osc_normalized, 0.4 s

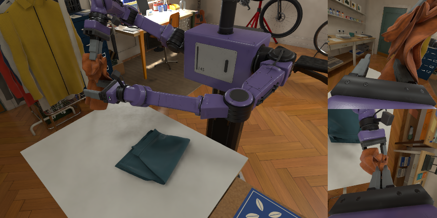R 529 -288 1270, 50 18 -85, 80 29 53, 8. L 573 -282 1158, 35 -94 0, -94 -35 0, 66. Base. Camera 904 400 1567, -58 -54 -60, -65 76 -5

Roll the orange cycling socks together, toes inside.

[-0.082, -0.040, -0.033, 0.083, -0.210, 0.012, 0.90, 0.000, 0.000, 0.000, 0.000, 0.000, 0.000, -0.40, 0.000, 0.000, 0.000]
